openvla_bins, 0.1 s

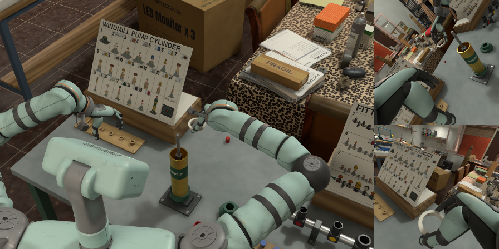R 31 -4 1357, -48 52 71, 29 -67 69, 35, tips 13 7 105, 13 72 106, 5 38 54. L -236 19 1275, 1 72 69, -77 45 -46, 63, tips 12 -1 104, 20 -77 105, 6 -77 105. Base. Camera 1214, -1 -72 -69

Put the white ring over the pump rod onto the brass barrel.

122 126 112 127 117 118 63 128 128 128 128 128 128 128 128 128 128 128 128 128 128 128 201 128 128 128 128 128 128 128 128 128 128 128 128
